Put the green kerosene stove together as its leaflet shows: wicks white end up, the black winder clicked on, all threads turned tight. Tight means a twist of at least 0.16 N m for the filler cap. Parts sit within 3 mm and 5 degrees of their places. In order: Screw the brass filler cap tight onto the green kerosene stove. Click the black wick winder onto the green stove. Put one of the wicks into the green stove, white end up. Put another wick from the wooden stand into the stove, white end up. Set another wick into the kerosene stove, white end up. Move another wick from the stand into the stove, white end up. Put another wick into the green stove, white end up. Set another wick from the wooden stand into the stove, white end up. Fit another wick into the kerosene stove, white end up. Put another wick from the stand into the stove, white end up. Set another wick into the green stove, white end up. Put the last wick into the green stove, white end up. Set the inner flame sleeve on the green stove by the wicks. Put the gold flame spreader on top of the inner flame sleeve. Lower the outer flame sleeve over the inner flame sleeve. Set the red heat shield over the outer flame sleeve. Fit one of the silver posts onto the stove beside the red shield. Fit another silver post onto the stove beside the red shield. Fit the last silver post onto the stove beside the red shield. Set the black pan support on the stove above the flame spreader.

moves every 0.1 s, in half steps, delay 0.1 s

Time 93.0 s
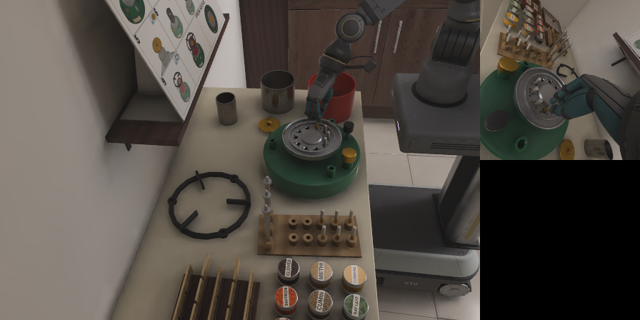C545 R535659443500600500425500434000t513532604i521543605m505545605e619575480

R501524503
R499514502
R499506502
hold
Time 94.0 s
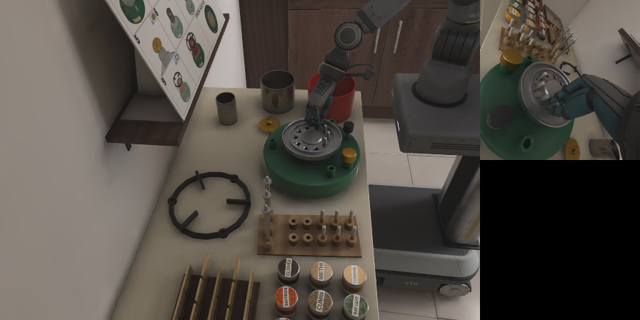C545 R535663443500600500425500434004t513530604i521546606m505547605e618576478

R498464493i499508500
R496464464
R492470429
R489480390e487510442
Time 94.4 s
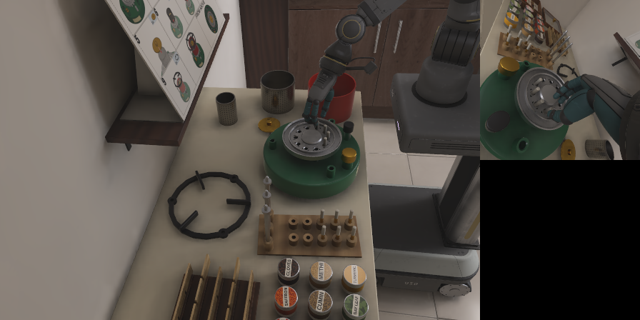C545 R535658441500600500425500434023t512521604i520558606m505558605e620575480

R487490361
R487500344
R487508338
R486516340
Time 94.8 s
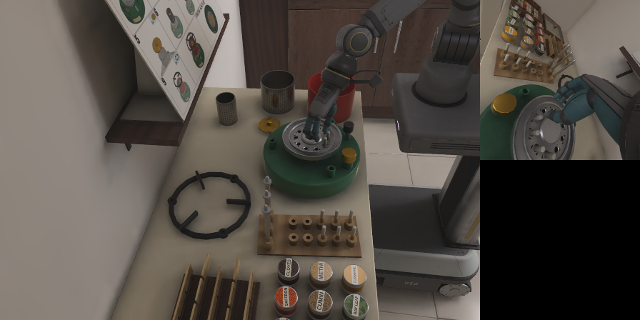C545 R533656420500600500425500434024t513521604i520558606m505558605e617578468

R486522340
R485530341e478576392
R486538346
R489548366
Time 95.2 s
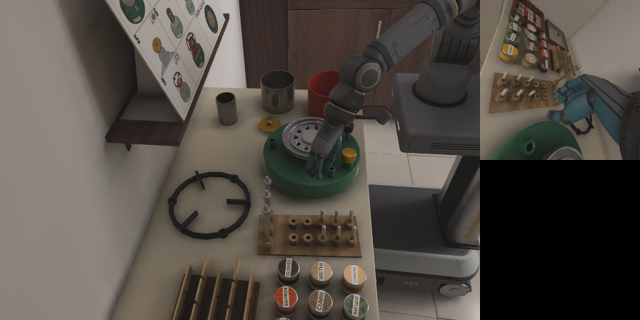C545 R531659394500600501425501434024t513521604i520558606m505558605e613587451

R492556393
R492552433
R494544464
R496526488
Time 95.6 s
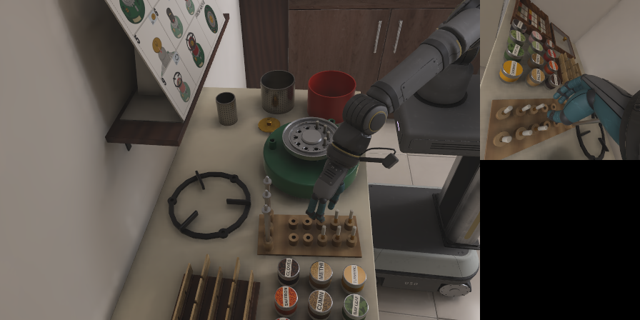C545 R530667374500600501425501434024t513521604i520558606m505558605e609600438

hold
hold
hold
hold
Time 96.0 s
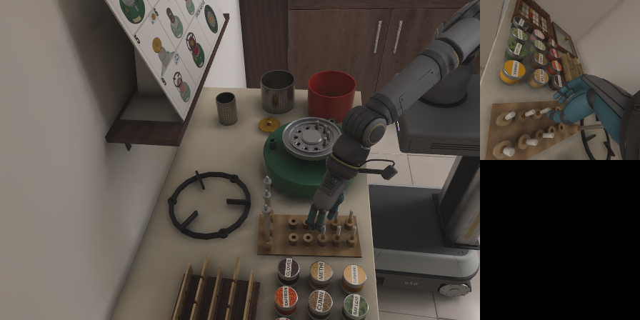C545 R529671372500600500425500434024t513521604i520558606m505558605e608603437

hold
hold
R499498504
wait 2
R501516504501502498500t500506500i500494500m500495500
R501532504
R501540504i500494500m500495500
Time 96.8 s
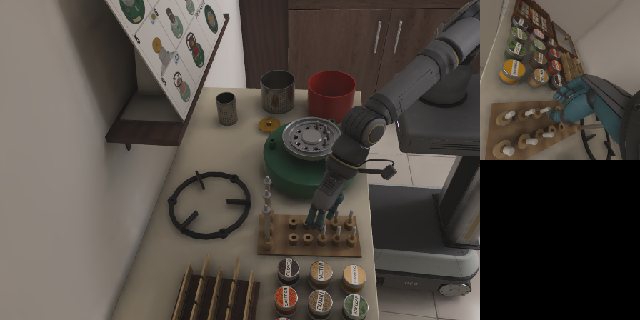C545 R529672372500600500425500434019t513524604i520555606m505556605e608603437

R501534504t500504500i500494500m500495500
R501522504t500504500i500494500m500495500
Rt500504500i500494500m500495500
Rt500504500i500493499m500495500
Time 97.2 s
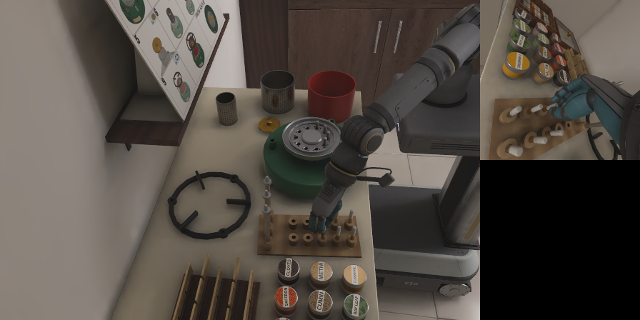C545 R529677373500600500424501435007t513529604i520548606m505550605e607604436

Rt500504500m500495500
Rt500505500m500495500
Rt500503499i500499500m500499499
hold
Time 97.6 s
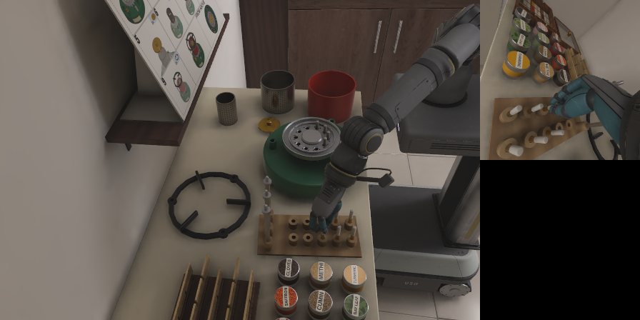C545 R529677373500600500424500435000t513531605i520543605m505546606e607604436

hold
hold
hold
R499480502
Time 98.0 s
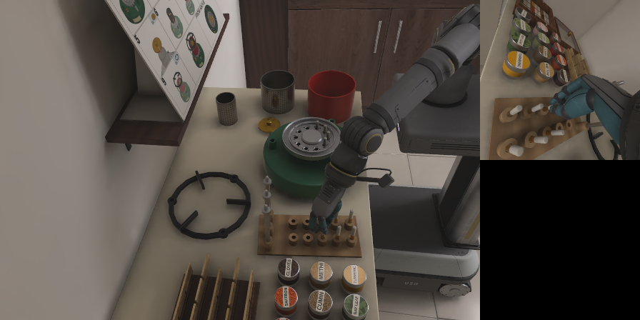C545 R529678373500600500424500435000t513532604i520543606m505547605e607604436

R499458504
R500424511500494500500
R501402526500486500500
R502390558500476500500e507432558
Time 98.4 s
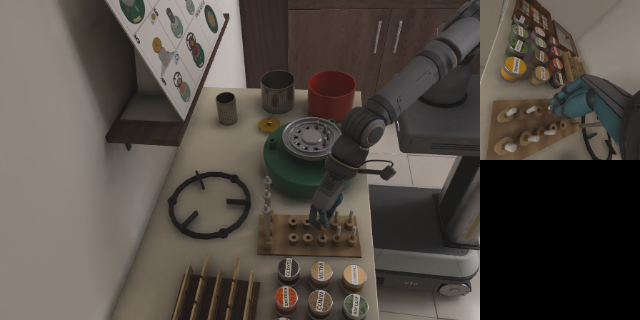C545 R529670373500600500425500433000t513532604i520543606m505547605e607602437

R504392595500468500500e507418581
R505408627500460500500e506416600
R507428650500456500500e503424608
R508450660501454498500e504438606
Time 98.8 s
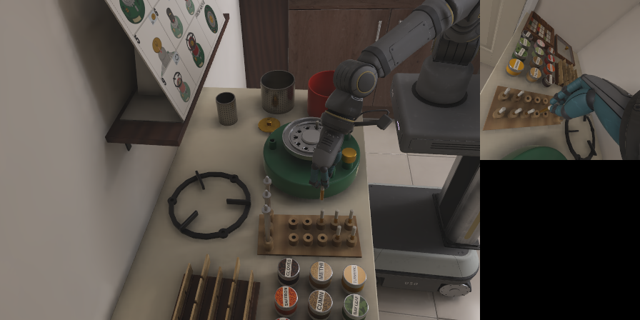C545 R530653389500600500439500421000t513532604i520543606m505547605e608590449

R509466663501454498500e506452596
R508484654501460498500e504466578
R508498635501468498500e504478559
R507510598501478498500
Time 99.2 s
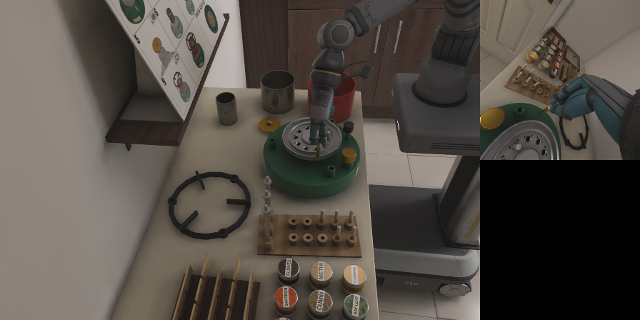C545 R531648414499600500460500408000t513532604i520543606m505547605e609581465

R503518561
R500516530501494498500
R500510513
hold
